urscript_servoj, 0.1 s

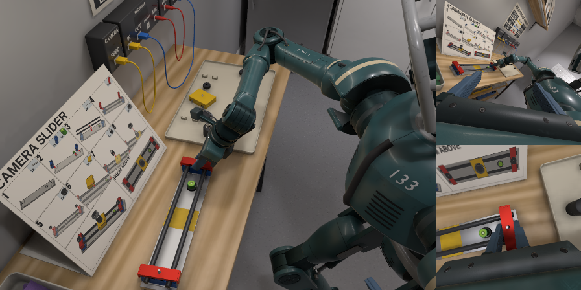R joints 81 64 -89 131 -128 87 91, 432 -272 49, 46 -19 -87, -39 -92 0, 23. L joints 8 51 35 126 -45 81 -6, 307 243 307, 19 -97 -13, -88 -22 42, 110. Torso joints 300. Base. Camera 482 395 792, -11 -69 -71, -99 15 0
servoj([1.4078, 1.1222, -1.5608, 2.2807, -2.2305, 1.5126, 1.5923]) # right
rq_move(202) # right
servoj([0.1427, 0.8836, 0.6114, 2.1972, -0.7830, 1.4170, -0.1085]) # left
rq_move(0) # left
set_torso([0.300])
set_base([0.000, 0.000, 0.0000])

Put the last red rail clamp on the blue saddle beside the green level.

servoj([1.4004, 1.1326, -1.5658, 2.2755, -2.2354, 1.5013, 1.5842]) # right
rq_move(255) # right
servoj([0.1456, 0.8863, 0.6071, 2.1977, -0.7841, 1.4138, -0.1075]) # left
set_base([0.000, 0.000, 0.0002])
